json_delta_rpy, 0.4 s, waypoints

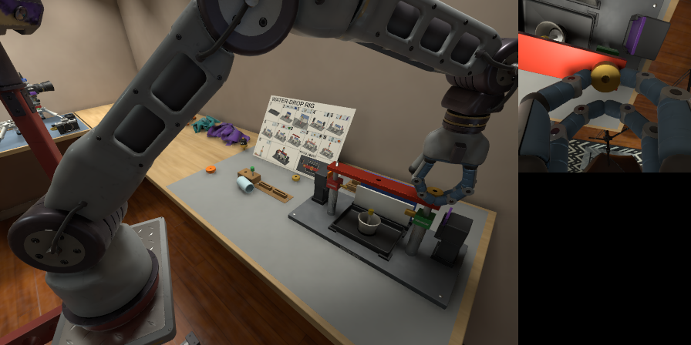R 964 -165 973, 1 0 -100, 61 -79 0, 25, tips 19 -19 146, 18 22 146, -18 5 141, -18 -6 141. Base. Camera 489 -401 1291, 30 80 -52, 92 -38 -6

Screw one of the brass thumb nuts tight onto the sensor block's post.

{"arm": {"position": {"x": -0.9, "y": 16.5, "z": 0.8}, "rotation": {"roll": 0.5, "pitch": 0.3, "yaw": -56.7}, "grip": 0.08, "thumb": {"thumb_x": 0.0, "thumb_y": 22.2, "thumb_z": -9.7}, "index": {"index_x": 0.0, "index_y": -34.6, "index_z": -17.0}, "middle": {"middle_x": 0.0, "middle_y": -15.1, "middle_z": -7.8}, "ring": {"ring_x": 0.0, "ring_y": 15.2, "ring_z": -7.9}}, "base": {"forward": 0.3, "left": 0.1, "turn_left": 0.0}}
